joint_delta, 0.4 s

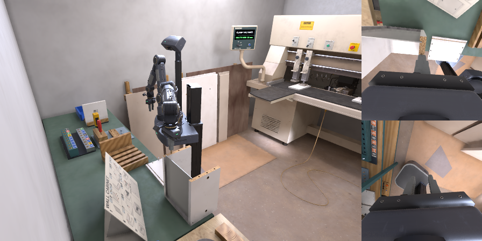R joints 64 1 -1 136 -19 26 -4, 152 -418 82, 0 0 -100, -71 -71 0, 34. L joints 47 20 -38 54 9 90 -59, 193 700 317, 0 0 -100, 35 -94 0, 0. Torso joints 578. Base. Camera 396 1665 946, -23 -87 -43, -97 26 -1

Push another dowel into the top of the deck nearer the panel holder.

R499498501501499500502500 L500505502531501466497500 B500500500
